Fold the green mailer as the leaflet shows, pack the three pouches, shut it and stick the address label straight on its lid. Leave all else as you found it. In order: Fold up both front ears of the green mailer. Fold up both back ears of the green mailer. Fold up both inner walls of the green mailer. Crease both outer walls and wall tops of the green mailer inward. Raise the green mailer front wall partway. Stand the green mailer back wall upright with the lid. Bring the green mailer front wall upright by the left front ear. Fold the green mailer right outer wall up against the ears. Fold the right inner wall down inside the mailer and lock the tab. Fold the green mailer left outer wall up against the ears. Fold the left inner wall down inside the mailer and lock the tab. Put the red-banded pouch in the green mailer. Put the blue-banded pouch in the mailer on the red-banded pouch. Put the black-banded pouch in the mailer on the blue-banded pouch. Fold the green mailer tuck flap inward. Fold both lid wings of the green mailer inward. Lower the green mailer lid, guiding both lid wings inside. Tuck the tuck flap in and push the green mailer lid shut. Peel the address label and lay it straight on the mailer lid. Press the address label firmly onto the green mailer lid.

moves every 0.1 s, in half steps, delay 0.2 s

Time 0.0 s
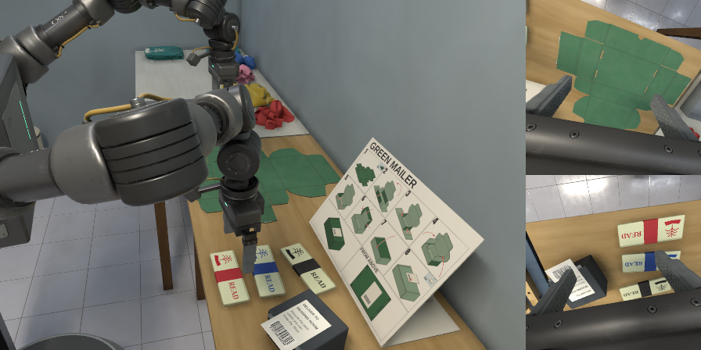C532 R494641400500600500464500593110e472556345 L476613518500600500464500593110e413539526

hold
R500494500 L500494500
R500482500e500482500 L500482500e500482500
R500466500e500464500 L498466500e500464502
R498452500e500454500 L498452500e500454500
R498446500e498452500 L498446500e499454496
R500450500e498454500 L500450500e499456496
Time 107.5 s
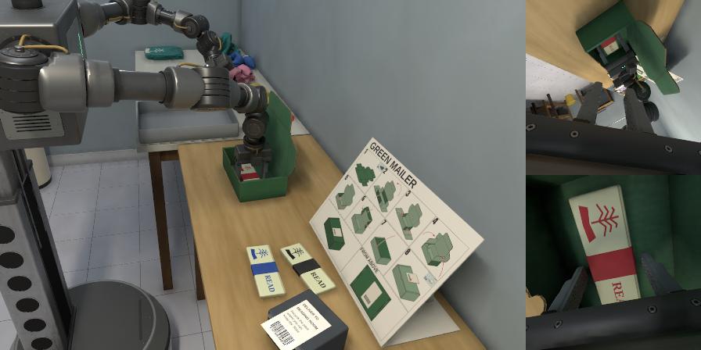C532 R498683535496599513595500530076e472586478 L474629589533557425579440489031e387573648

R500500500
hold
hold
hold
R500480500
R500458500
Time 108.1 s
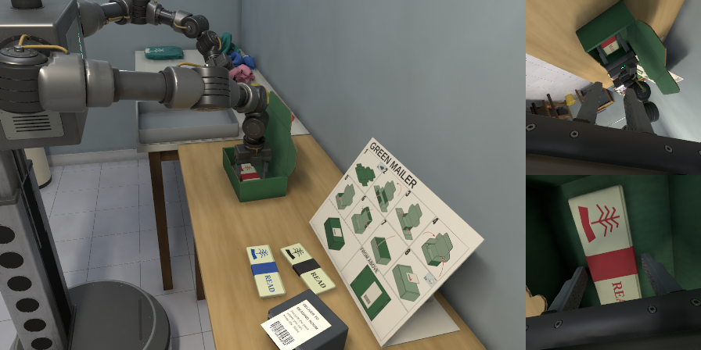C532 R498683535496599513595500530076e472586478 L474629589533557425579440489031e387573648

R500430498
R500412496
R502410474
R505424448
R512450419500502500500
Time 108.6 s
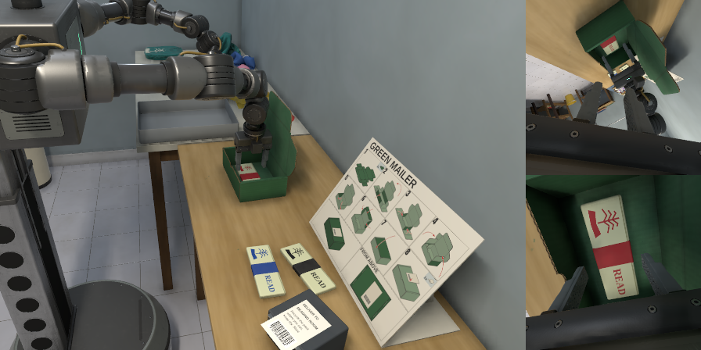C532 R498667535496599513595500530076e477573472 L474629589533557425579440489031e387573648

R513478399
R514490391500502502500
R514490391500502502500
R512492393500502502500
R512492393500504500500
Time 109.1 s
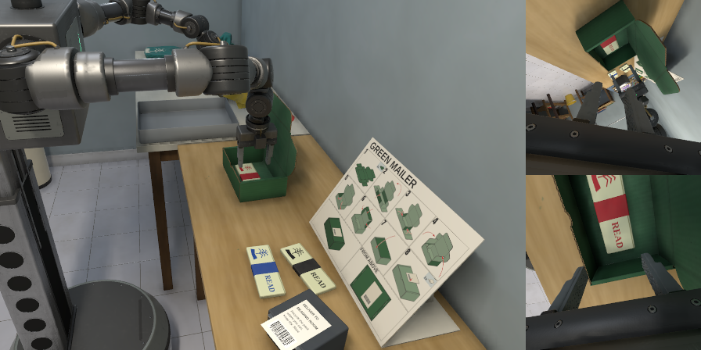C532 R501657510496599514596500528076e485566444 L474629589533557425579440489031e387573648

R514492391e499482400
R514494391
R510496390500502502500
R510498392
R510502392498504500500
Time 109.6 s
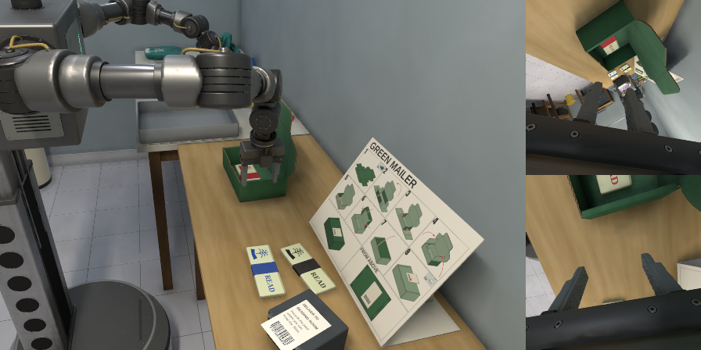C532 R505655481497599514596499526076e484562417 L474629589533557425579440489031e387573648

R510506390
R508506392500502500500
R508508392500502502500
R508514392
R507522398500502500500
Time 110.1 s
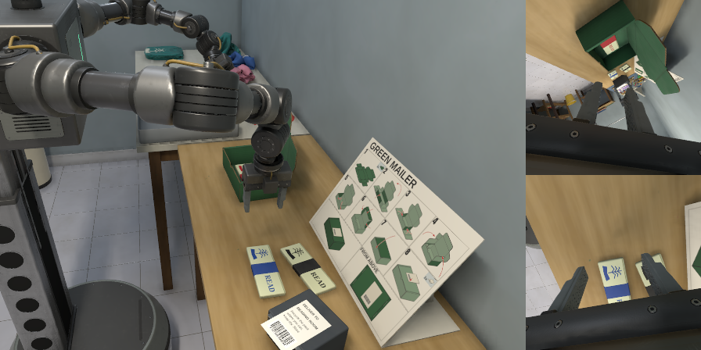C532 R507656452497599514597500524076e477563393 L474629589533557425579440489031e387573648

R506548418
R503568444498502500500e492532481
R503566470e500532500
R501550490e506526505
R500526500e503512506
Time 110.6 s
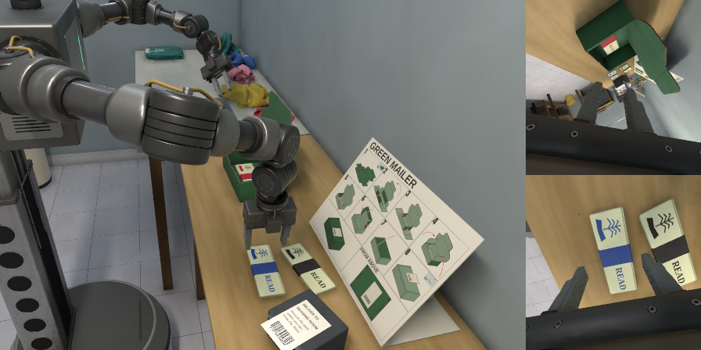C532 R509668430496599513598501522076e473569384 L474629588533557425579440489031e387573648

hold
hold
hold
R500512504
R499524506
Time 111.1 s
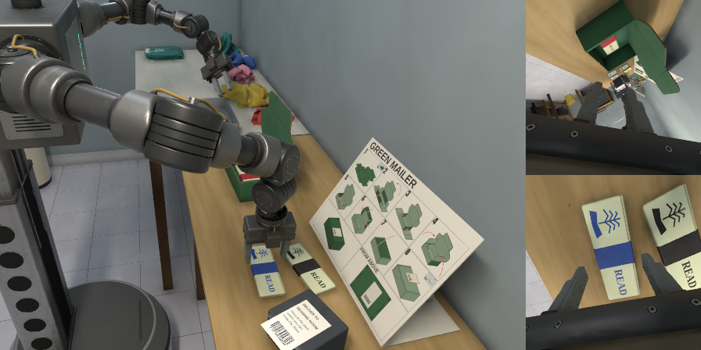C532 R509673430497599513598500522076e473571385 L474629589533557425579440489031e387573648

R497536508
R499542506
R500538502
R500528500502500498474
R500516500
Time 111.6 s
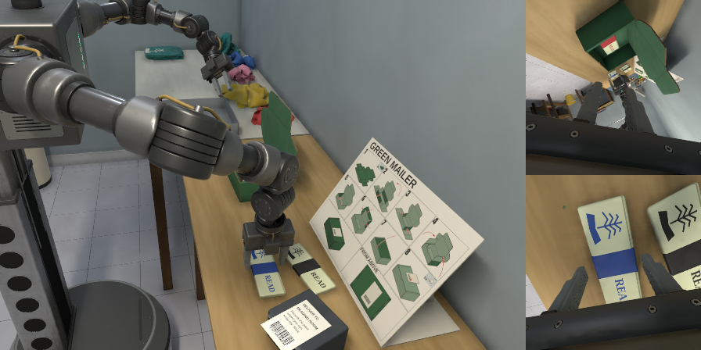C532 R509681431496599513598501522076e475577388 L474629589533557425579440489031e387573648

R498506500500500500500
hold
hold
hold
hold
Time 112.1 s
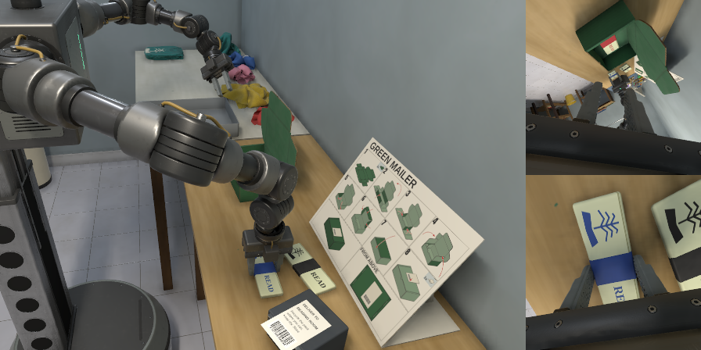C532 R509684431497599514598500522052e474578388 L474629589533557425579440489031e387573648

hold
R500498500
R500488500
R500474500
R500460500
R500448500
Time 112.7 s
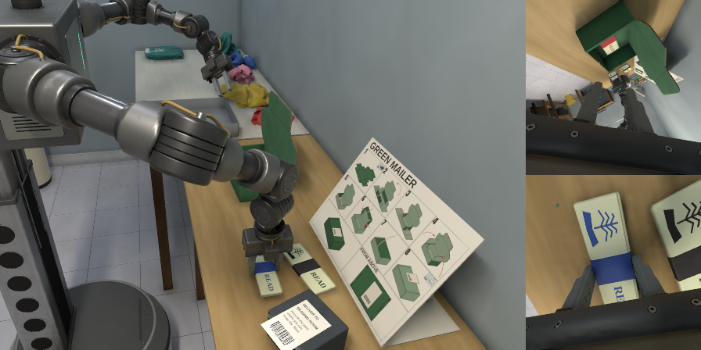C532 R509682431497599514598500522051e474576387 L474629589533557425579440489031e387573648

R500440500
R500436500
R500446500
R500462500
R500480500
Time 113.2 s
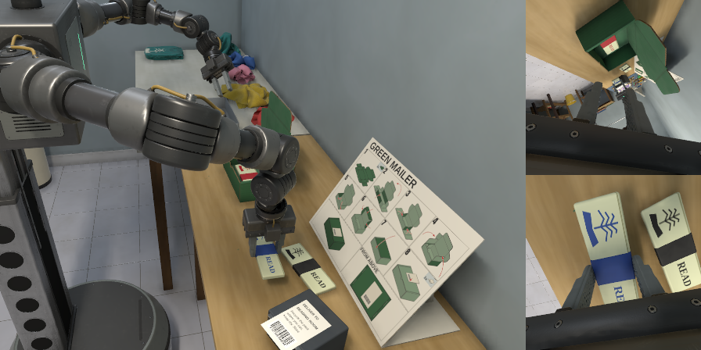C532 R509667431497599514598500522051e472568383 L474629589533557425579440489031e387573648

hold
hold
hold
hold
R498496518
R496494540
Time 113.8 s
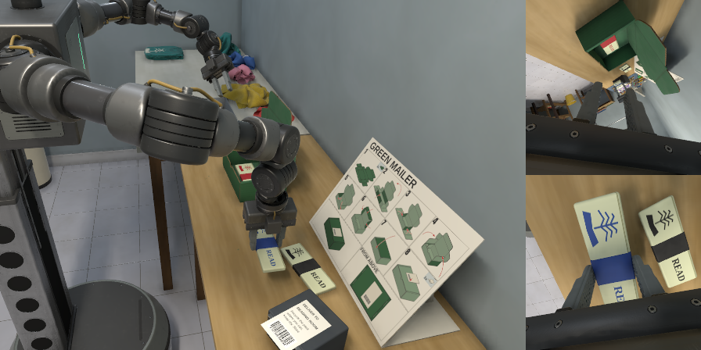C532 R509664431497599514598500522051e472566383 L474629589533557425579440489031e387573648

R496490564500498500500
R494486584
R493484598500498500500e530490567
R493484602e529488573
R492482604500498500500
